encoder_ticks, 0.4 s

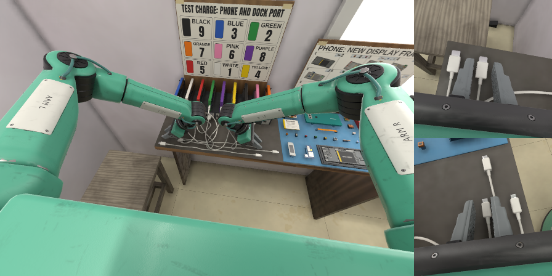R joints 90 9 -126 84 -96 98 -10, 565 -157 29, -3 -70 -71, -100 5 0, 22. L joints 88 24 -123 93 -108 99 -16, 564 257 30, 0 70 -71, 100 0 0, 25. Torso joints 649. Base. Camera 129 11 631, 58 8 -81, 14 -99 0
3067,2150,618,3009,958,3165,1932,22,3050,2320,650,3110,822,3178,1869,25,649,0,0,2048

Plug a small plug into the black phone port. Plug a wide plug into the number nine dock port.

3053,2147,612,2996,949,3155,1930,22,3036,2315,645,3096,813,3166,1869,25,649,0,0,2048
